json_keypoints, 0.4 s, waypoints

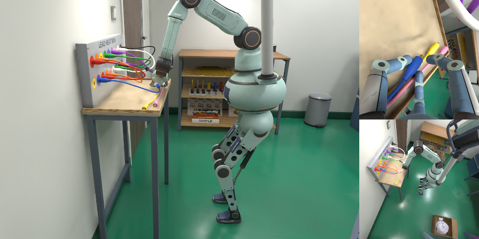R 469 -84 853, 21 -79 -58, -77 -50 40, 34, tips 0 -25 147, 21 12 147, -22 13 147. Base. Camera 273 1530 1245, 4 -93 -36, -100 -4 1
{"arm": {"points": [443.2, 10.8, 921.7, 489.4, -70.4, 841.8, 448.1, -97.3, 863.2], "thumb": [0.0, -24.9, 146.7], "index": [21.3, 12.5, 146.8], "middle": [-21.7, 12.6, 146.8]}, "base": [0.0, 0.0, 0.000]}

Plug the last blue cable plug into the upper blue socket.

{"arm": {"points": [441.8, 10.3, 912.5, 488.2, -70.9, 832.6, 446.8, -97.8, 854.1], "thumb": [0.0, -25.1, 146.7], "index": [21.5, 12.6, 146.9], "middle": [-21.2, 12.1, 147.0]}}
